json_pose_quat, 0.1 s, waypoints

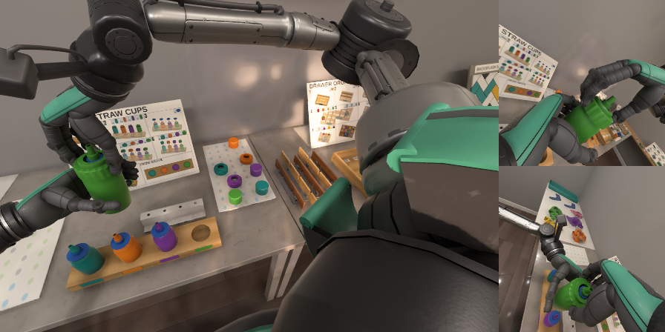R 410 -52 391, 0 8 -100, 83 55 4, 51, tips 16 14 125, 21 80 125, 4 80 126, -13 71 121, -28 76 109. L 401 -66 336, -59 -80 -11, -80 59 2, 78, tips 15 -1 124, 21 -94 125, 4 -93 125, -12 -94 122, -27 -92 108. Base. Head -44 42. Camera 66 -58 613, 52 -51 -68, -70 -72 1
{"right": {"position": [0.410, -0.052, 0.391], "rotation": [0.020, -0.471, -0.881, -0.036], "gripper": 0.051, "thumb": [0.016, 0.014, 0.125], "index": [0.021, 0.080, 0.125], "middle": [0.004, 0.080, 0.126], "ring": [-0.013, 0.071, 0.121], "little": [-0.028, 0.076, 0.109]}, "left": {"position": [0.401, -0.066, 0.336], "rotation": [0.599, 0.342, -0.662, 0.293], "gripper": 0.078, "thumb": [0.015, -0.001, 0.124], "index": [0.021, -0.094, 0.125], "middle": [0.004, -0.093, 0.125], "ring": [-0.012, -0.094, 0.122], "little": [-0.027, -0.092, 0.108]}, "base": [0.000, 0.000, 0.000], "head": [-0.773, 0.741]}

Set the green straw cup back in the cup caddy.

{"right": {"position": [0.408, -0.055, 0.391], "rotation": [0.019, -0.473, -0.880, -0.035], "gripper": 0.036, "thumb": [0.016, 0.037, 0.121], "index": [0.020, 0.066, 0.123], "middle": [0.004, 0.071, 0.124]}, "left": {"position": [0.429, -0.037, 0.336], "rotation": [0.599, 0.342, -0.662, 0.294], "gripper": 0.082, "thumb": [0.015, 0.002, 0.124], "index": [0.021, -0.095, 0.125], "middle": [0.004, -0.095, 0.125], "ring": [-0.012, -0.095, 0.122], "little": [-0.027, -0.097, 0.106]}, "head": [-0.756, 0.741]}
